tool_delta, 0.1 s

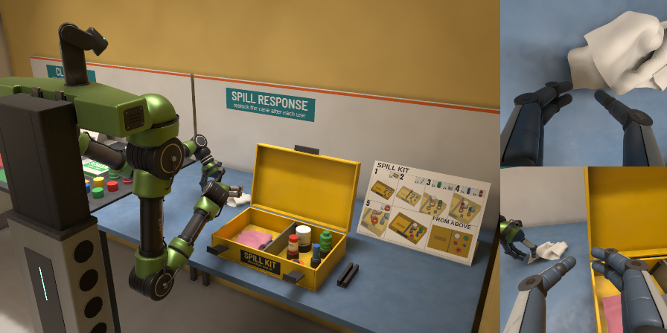R -70 720 1549, 51 35 79, 84 0 -54, 22, tips 0 -20 145, 12 19 146, -12 19 146. L -184 872 1839, 2 100 3, 82 0 -57, 32, tips 0 25 146, 12 -24 146, -12 -24 147. Base. Camera 1736, 0 38 93, 100 1 0

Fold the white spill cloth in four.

R500500500500500500499t500500500i500500500m500500500 L503502503500500500501t500500499i500500500m500500500 B500500500
